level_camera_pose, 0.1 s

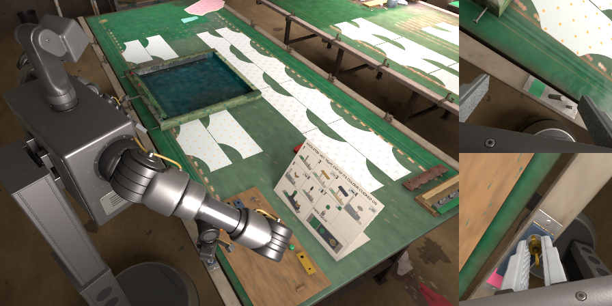R -77 1142 597, 0 100 0, -21 0 -98, 16. L -462 1021 1230, 47 85 24, 71 -20 -67, 110. Base. Camera 1960, 0 70 71, 100 1 0
R481786399500600500479500402016 L384755557547585524571480433110 B500500500

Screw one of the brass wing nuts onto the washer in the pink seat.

R480786399500600500439500421000
